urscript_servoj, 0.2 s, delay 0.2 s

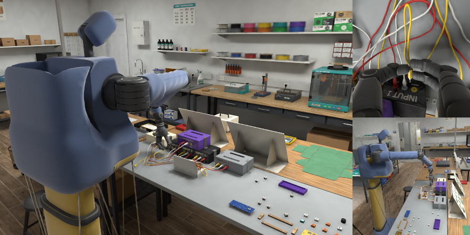R joints 90 -11 -126 68 -68 11 89, 773 164 51, 1 -21 -98, 15 97 -20, 0, tips 0 -15 159, 15 4 160, -15 12 160. Torso joints 903. Base. Camera -710 -1027 890, 77 56 -30, 59 -81 -1
servoj([1.5744, -0.1926, -2.2065, 1.1898, -1.1803, 0.1844, 1.5559])
rq_move(254)
set_thumb([0.000, -0.015, 0.159])
set_index([0.015, 0.004, 0.160])
set_middle([-0.015, 0.012, 0.160])
set_torso([0.903])
set_base([0.000, 0.000, 0.0000])

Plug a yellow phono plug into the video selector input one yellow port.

servoj([1.5468, -0.2051, -2.2271, 1.1296, -1.1630, 0.1829, 1.5225])
rq_move(255)
set_thumb([0.000, -0.011, 0.157])
set_index([0.015, 0.002, 0.158])
set_middle([-0.015, 0.009, 0.159])
